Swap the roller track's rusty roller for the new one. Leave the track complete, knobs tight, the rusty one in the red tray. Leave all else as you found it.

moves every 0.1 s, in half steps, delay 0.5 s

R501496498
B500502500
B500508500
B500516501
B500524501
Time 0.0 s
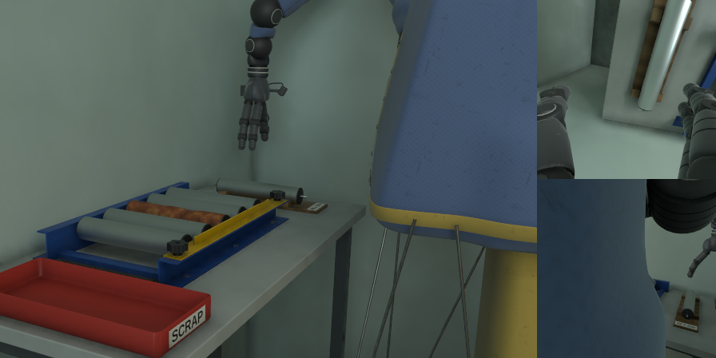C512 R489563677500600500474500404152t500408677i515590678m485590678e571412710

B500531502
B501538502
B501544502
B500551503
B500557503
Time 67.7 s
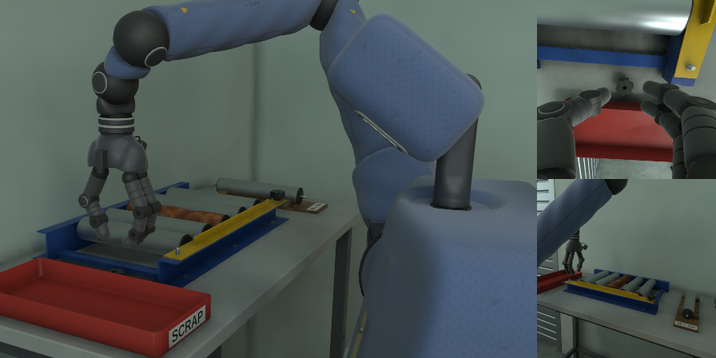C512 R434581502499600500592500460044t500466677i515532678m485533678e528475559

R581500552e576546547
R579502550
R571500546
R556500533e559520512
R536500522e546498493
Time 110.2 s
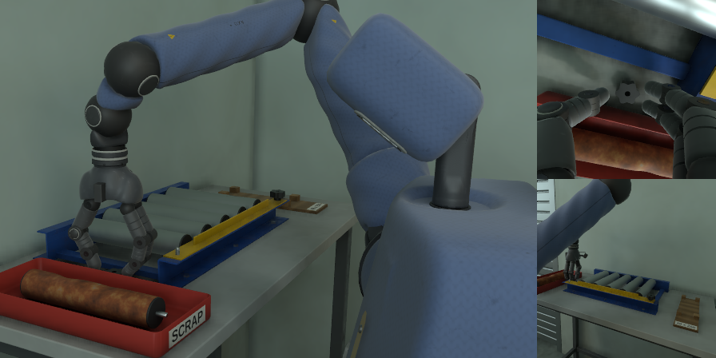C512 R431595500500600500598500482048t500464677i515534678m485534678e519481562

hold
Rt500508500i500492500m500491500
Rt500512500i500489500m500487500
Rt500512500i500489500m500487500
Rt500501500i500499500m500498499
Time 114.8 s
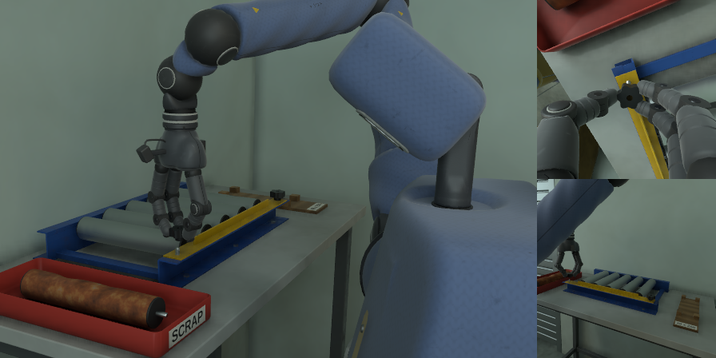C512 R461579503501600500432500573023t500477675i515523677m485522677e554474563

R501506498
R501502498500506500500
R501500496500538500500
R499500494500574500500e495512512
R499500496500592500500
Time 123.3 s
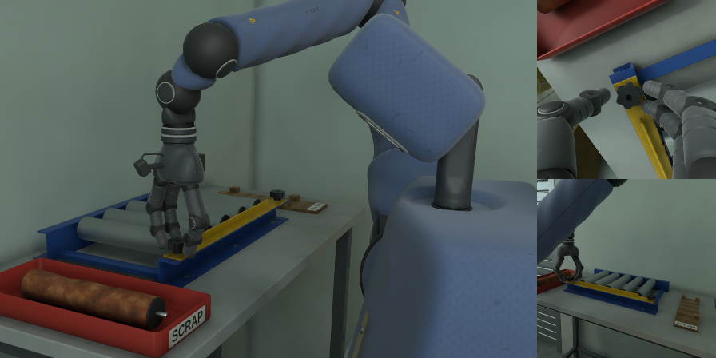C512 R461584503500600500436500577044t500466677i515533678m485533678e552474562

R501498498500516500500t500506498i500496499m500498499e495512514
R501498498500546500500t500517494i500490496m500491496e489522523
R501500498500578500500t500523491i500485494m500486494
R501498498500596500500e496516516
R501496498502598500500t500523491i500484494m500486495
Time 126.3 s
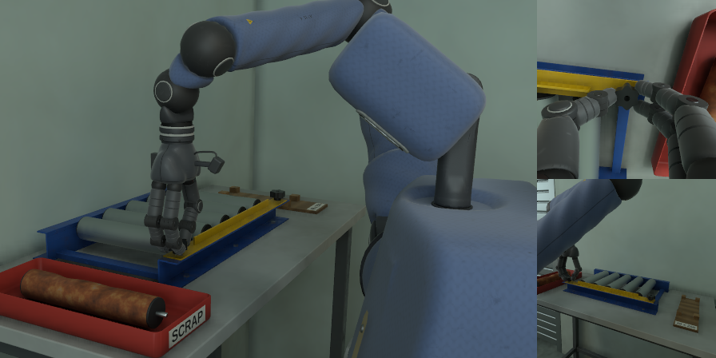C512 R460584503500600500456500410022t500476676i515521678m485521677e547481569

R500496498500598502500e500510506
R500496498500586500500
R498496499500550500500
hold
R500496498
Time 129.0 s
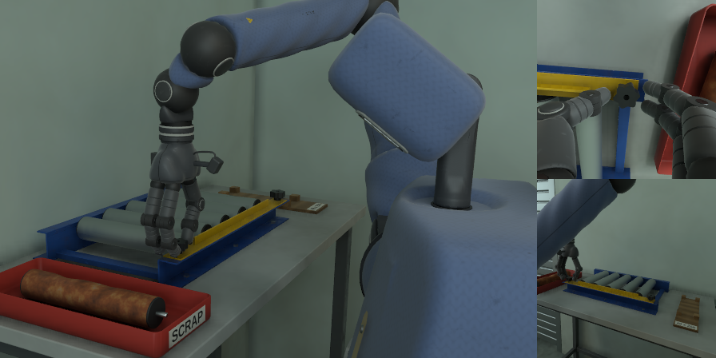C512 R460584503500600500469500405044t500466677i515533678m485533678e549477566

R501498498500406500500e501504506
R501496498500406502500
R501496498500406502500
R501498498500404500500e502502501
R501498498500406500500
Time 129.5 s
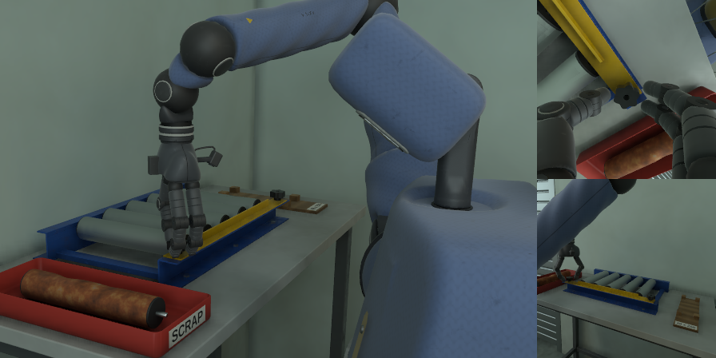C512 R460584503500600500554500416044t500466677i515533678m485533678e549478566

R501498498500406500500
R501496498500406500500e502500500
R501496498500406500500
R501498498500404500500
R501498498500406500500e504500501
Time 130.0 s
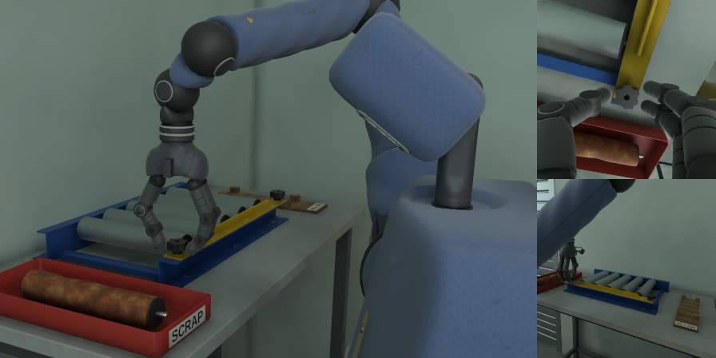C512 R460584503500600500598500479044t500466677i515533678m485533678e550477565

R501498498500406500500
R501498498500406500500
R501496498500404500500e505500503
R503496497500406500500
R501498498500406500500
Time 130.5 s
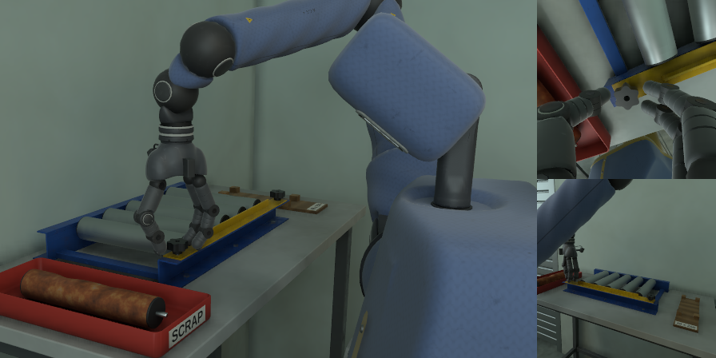C512 R460584503500600499578500562044t500466677i515533678m485533678e550475564

R501498498500406500500
R501498498500406500500e503502503
R501498498500412500500
R501498498500442500500
hold
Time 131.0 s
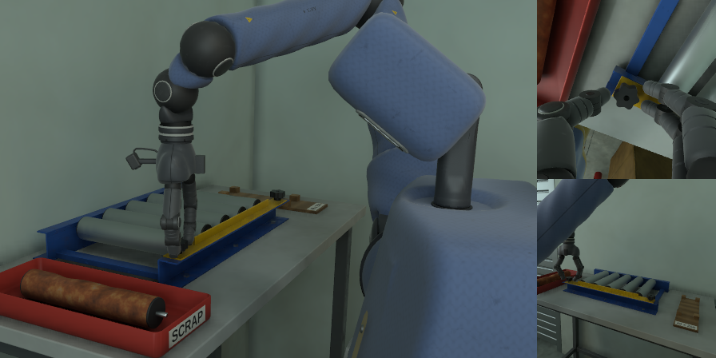C512 R460584503500600500501500600044t500466677i515533678m485533678e551474562

hold
hold
R502498500500498500500t500508500i500492500m500491500
Rt500512500i500488500m500488500
Rt500512500i500488500m500488500
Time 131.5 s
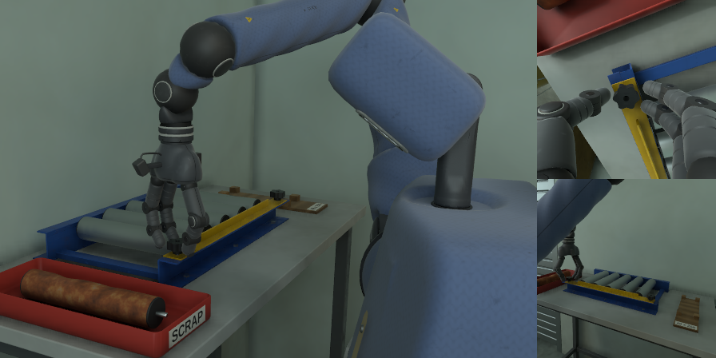C512 R460584503500600500431500572044t500466677i515533678m485533678e552473561

R501498498500502500500t500502499i500500499m500500499
R500500500500506500500t500509496i500498498m500497498
R498500500500516500500t500518492i500491495m500490495e495514514
R500498498500548500500t500524489i500485494m500485494e484536535
R498496499500578502500t500523490i500488496e484536535
R498496500500594502500t500525490i500485495m500484494
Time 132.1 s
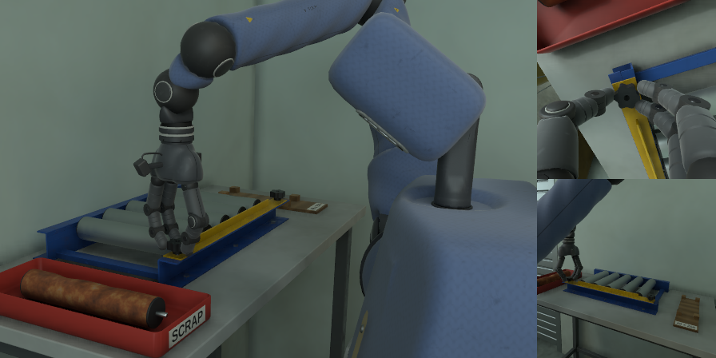C512 R460584503500600500430500571027t500473678i515522678m485522678e552473561

R500496500502596500500i500486496e497512511
R500496500502598500500
R500496500500598500500e506498499
R500496500500598502500
R500496500502598501500
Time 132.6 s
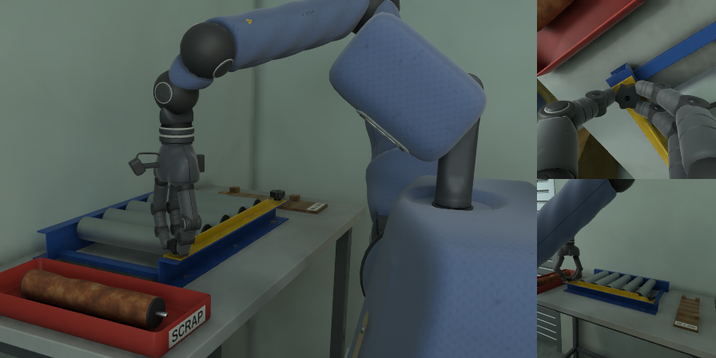C512 R460584503500600499457501590023t500474676i515520676m485520676e549477566

R500496500502598500500
R500496500500598500500e499514511
R502496501500596502500
R502496501500598502500
R502496500500598500500e496510509
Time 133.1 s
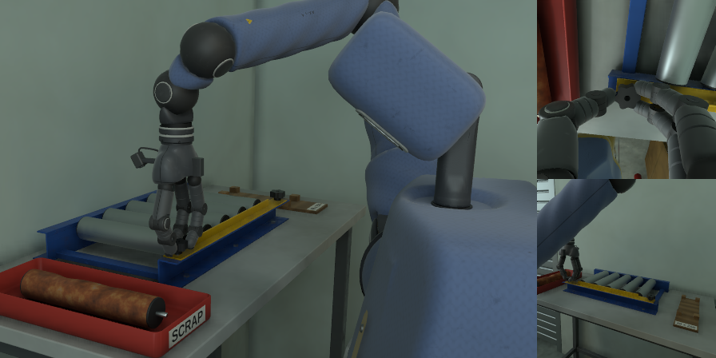C512 R460584503500600499543501591023t500475676i515520676m485520676e550477566

R502496500500596500500
R502496500500598500500
R504496499502598500500e498510509
R504496499502598500500
R503496497500598500500
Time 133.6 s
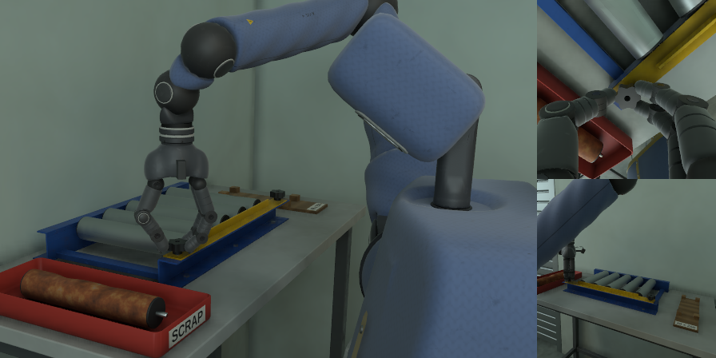C512 R460584503500600500595501532023t500475676i515520677m485520676e549478566

R503496497500596502500e499510511
R503496497500598502500
R503496497500596500500
R501496496500596500500e496510507
R501496496502598500500
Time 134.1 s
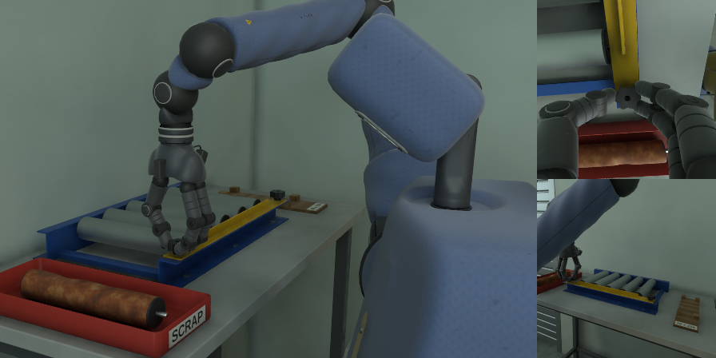C512 R459584503500600500580500439023t500475676i515520677m485521676e548479567

R501496496502596500500
R501496496500598502500e498512509
R501496496500596502500
R501496496500596500500
R499496496500598500500e496510509
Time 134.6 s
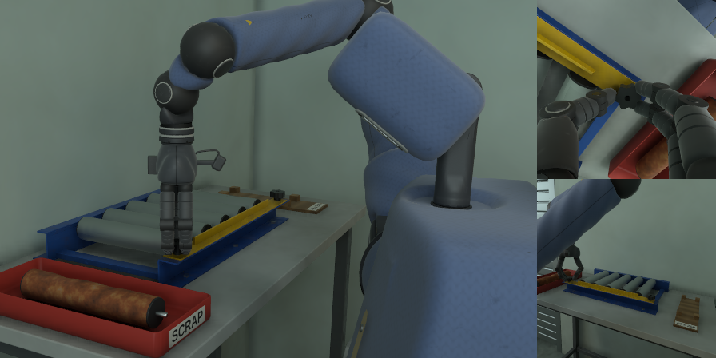C512 R460584503500600500512500401023t500475676i515520677m485521676e547481568

R499496496502596501500
R499496496502596501500e496512509
R499496496500598500500
R498496499500596500500
R498496499500566500500
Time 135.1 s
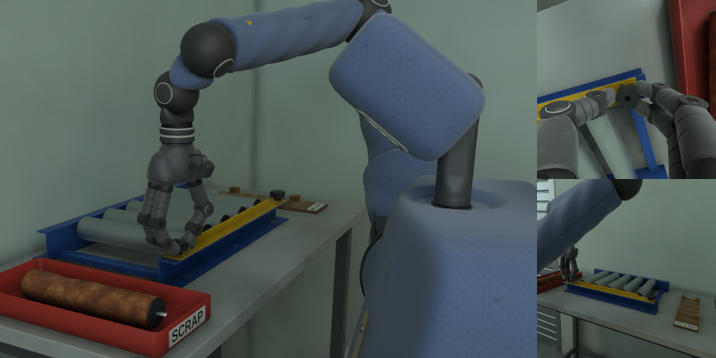C512 R460584503500600500424500435023t500475676i515520677m485521676e547481569

hold
hold
hold
Rt500516495i500491497m500490497
R498496499500498502500t500503499i500498499m500498499
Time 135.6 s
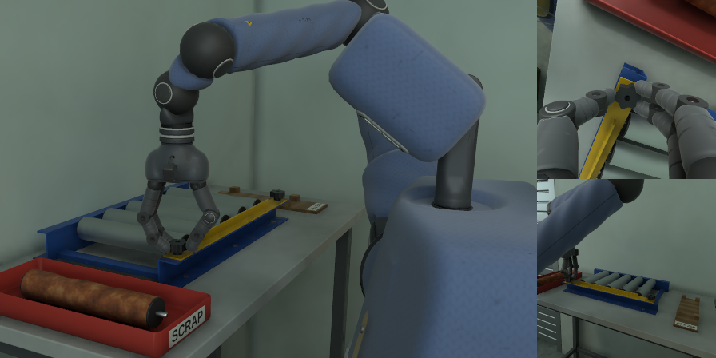C512 R460584503501600500401501517023t500475676i515520677m485520676e546483570

Rt500499500i500501500m500501500
R500496498500496500500t500498499i500503500m500503500
R500498498500492500500t500498499i500504500m500504500
R500498498502482500500t500495499i500508500m500507500
R501498498500454500500t500494500i500509501m500508501e514478482
R501496498500422500500i500507501m500507501
R503494497500408500500t500499501i500504501
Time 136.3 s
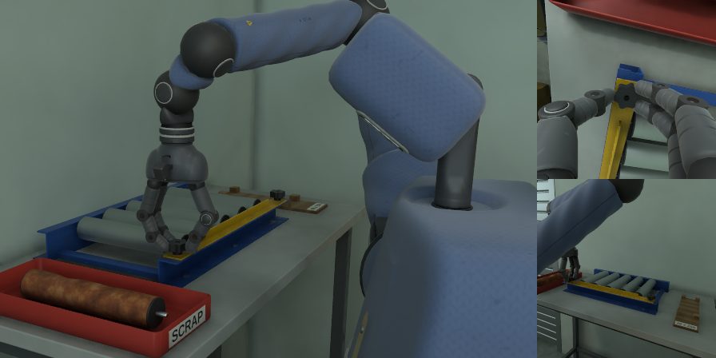C512 R460584503500600500404500528026t500472677i515520677m485521677e546483570

R501498498500406500500
R501498498500406500500i500502500
R501498498500404500500i500501500e505504503
R501496498500404500500m500501501
R501498498500404500500
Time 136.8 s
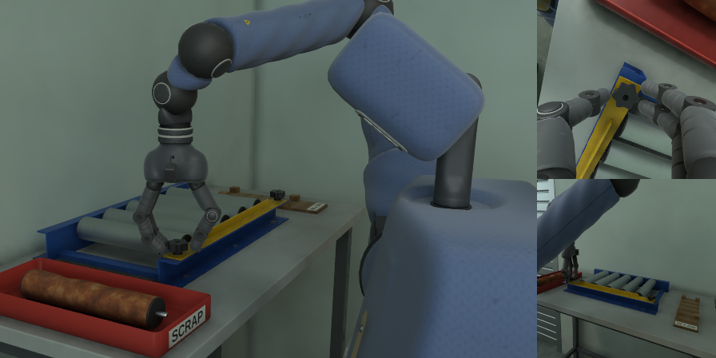C512 R459584503501600500400501503041t500466676i515529677m485529677e548479567

R501496498500406500500
R501498498500406500500e498514515
R501498498500406500500
R502500500500406500500e499510511
R501496498500404500500
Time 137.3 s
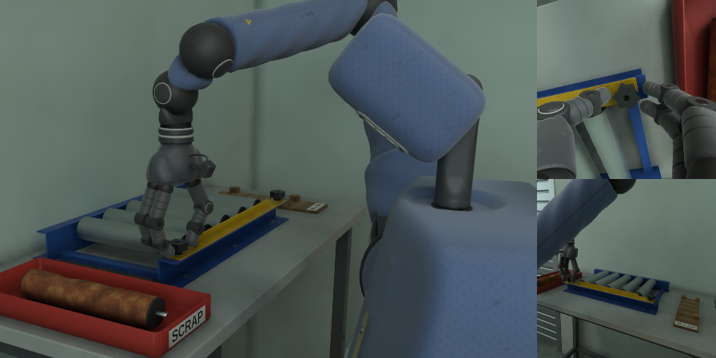C512 R460584503500600500442500419044t500466677i515532678m485532678e549477565

R501496496500406500500
R501496496500406500500e505502503
R501498498500406500500
R502498500500404500500
R502496500500406500500e505502503
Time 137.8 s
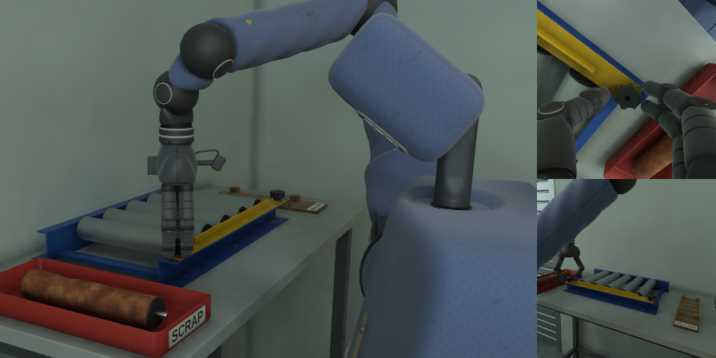C512 R460584503500600500526500403044t500466677i515532678m485533678e549478566

R501496498500406500500
R501498498500406500500
R501498498500406500500
R501498498500406500500e505502503
R501498498500404500500
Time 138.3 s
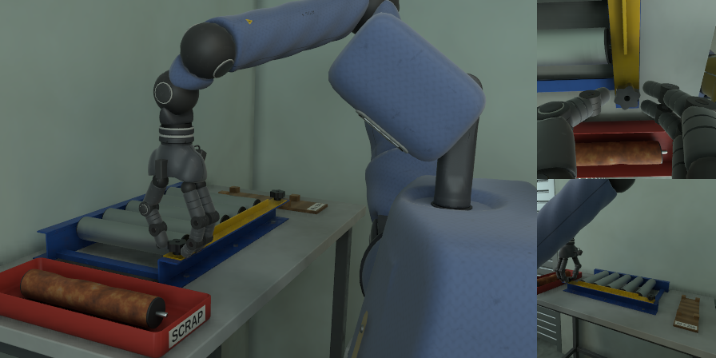C512 R460584503500600500587500451044t500466677i515532678m485533678e550477565

R501498498500406500500
R501496498500406500500e505502503
R501496498500406500500
R501498498500404500500
R501498498500406500500
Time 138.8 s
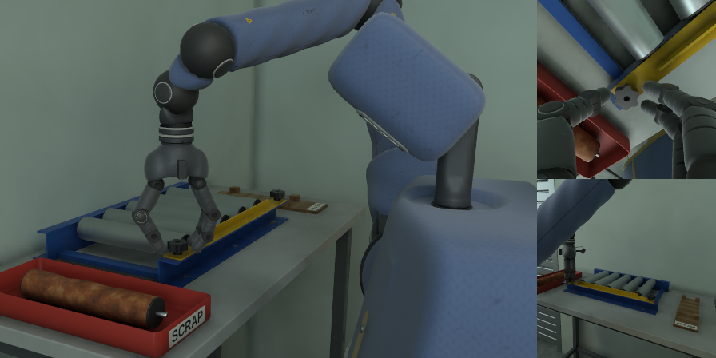C512 R460584503500600500590500544044t500466677i515532678m485533678e550475564

R501498498500406500500e503502503
R501496498500406500500
R501498498500404500500
R501498498500406500500
R503496497500436500500
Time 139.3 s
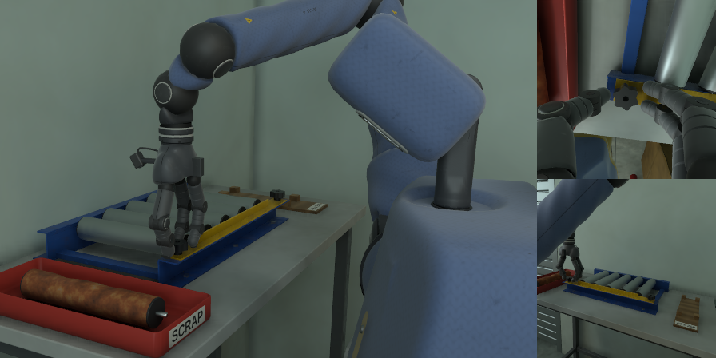C512 R460584503500600500523500597044t500466677i515532678m485533678e551474562

R501496498
R501498498500496500500
hold
Rt500503500i500498500m500497500
R501496496500498500500t500511500i500490500m500488500
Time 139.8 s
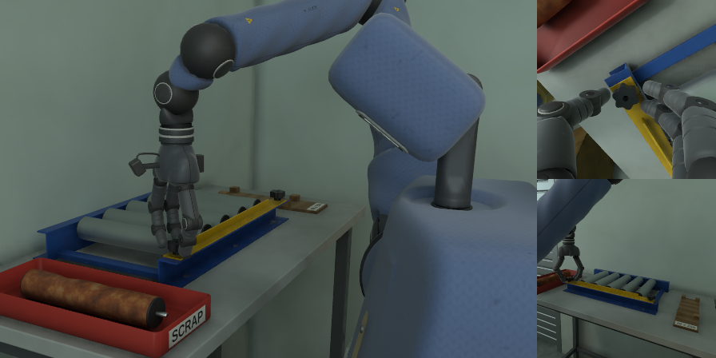C512 R460584503500600500440500580044t500466677i515532678m485533678e552472560

Rt500512500i500489500m500487500
R501496498t500507500i500493501m500498500
Rt500505498i500498499m500497498
R501498498500506500500t500514494i500492497m500490496
R501498498500512500500t500524489i500485493m500483493e497512513
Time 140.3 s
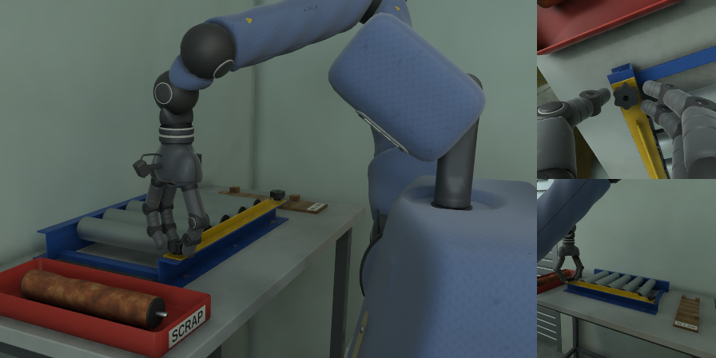C512 R460584503500600500431500573043t500466677i515532678m485532678e552472560

R500496498500540500500t500524489i500484493m500484494e485536537
R500496498500574500500t500525489i500482493m500483494e483540539
R500494498500592500500
R500494498502598500500e495512514
R500494498502598500500
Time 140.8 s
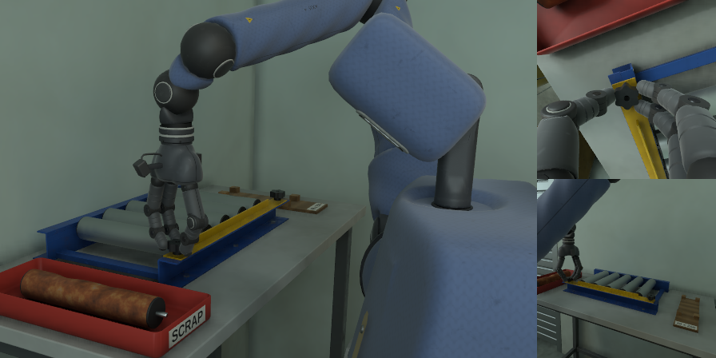C512 R460584503500600500431500573025t500475677i515523678m485522677e552472560

R500494500500596502500
R502494500500596502500
R502494500500596500500e499512511
R502494500500596500500e502502501
R502494500502596501500
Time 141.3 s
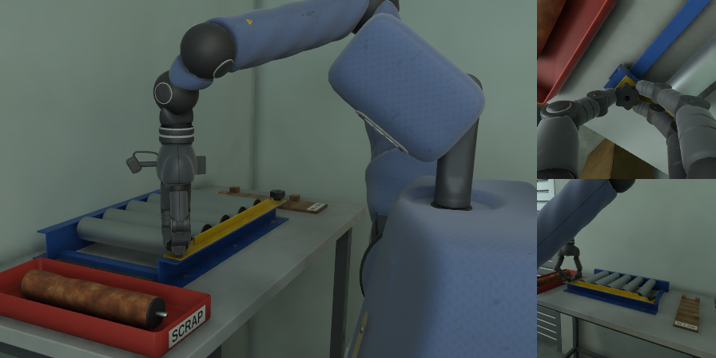C512 R460584503500600500488501599022t500476676i515522677m485520677e549477565

R501494498502596501500
R502494500500598500500
R502494500500596500500
R501494498500596500500e498510509
R503494497502596500500
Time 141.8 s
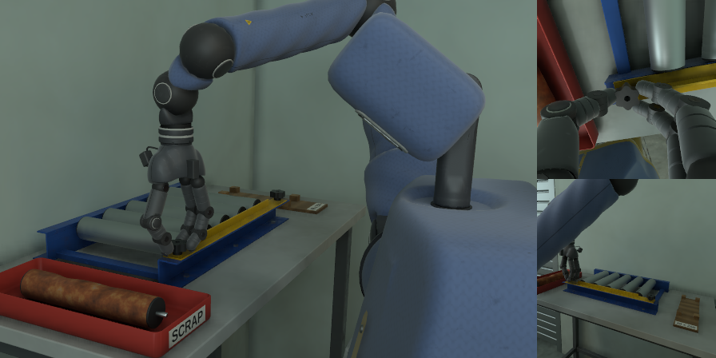C512 R460585503500600499563500578022t500476676i515522677m485520677e549478566

R503494497502594501500e498510509
R503494497502596501500
R503494497500596500500
R503494497500596500500
R503494497500596500500e496510509
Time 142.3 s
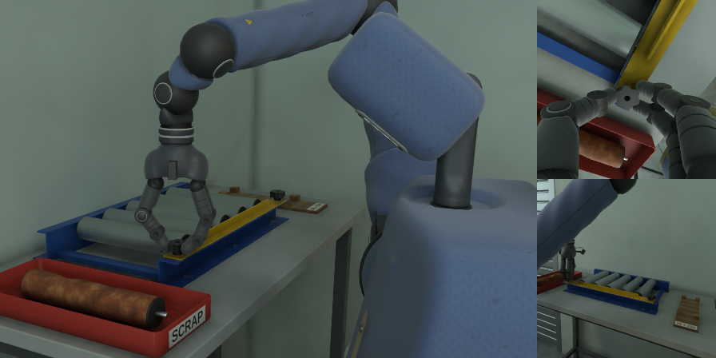C512 R459585503500600499600500491022t500476676i515522677m485520677e549478566

R503494495500596500500
R501494496500596500500
R501494496502596500500e495508505
R501494496502596500500
R501494496500596500500
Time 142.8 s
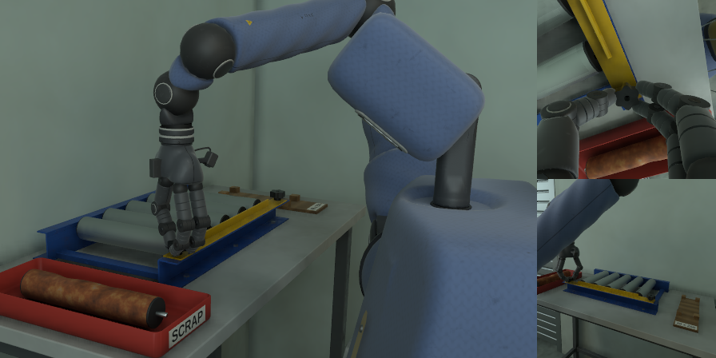C512 R460585503500600500556500417022t500476676i515522677m485520677e548479567

R501494496500596502500e498510509
R501494496500594500500
R501494496500594500500
R499494496502596500500e498508507
R499494496502596500500
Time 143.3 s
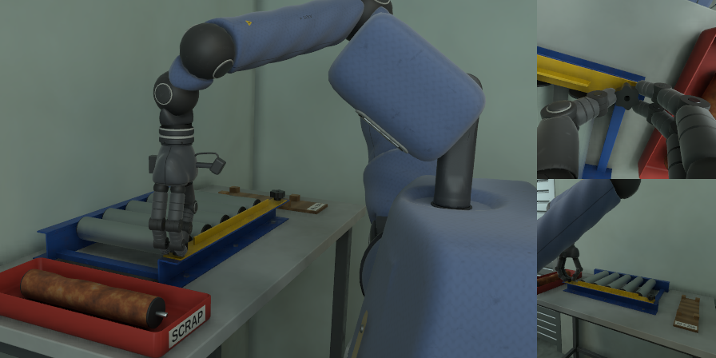C512 R460585503500600500480500402022t500476676i515522677m485520677e547480568

R499494496500596500500
R499494496500596502500e499510511
R499494496500572502500
R500494498500534500500
hold
